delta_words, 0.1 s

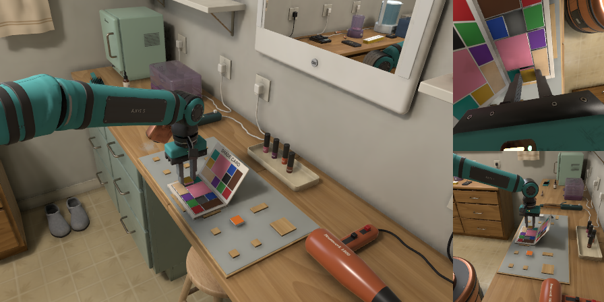R -99 623 840, 0 100 0, -85 0 -53, 28. Base. Camera 663, 2 53 85, 100 -3 0

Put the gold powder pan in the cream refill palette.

R down 2 away 1 close 4 B500500500
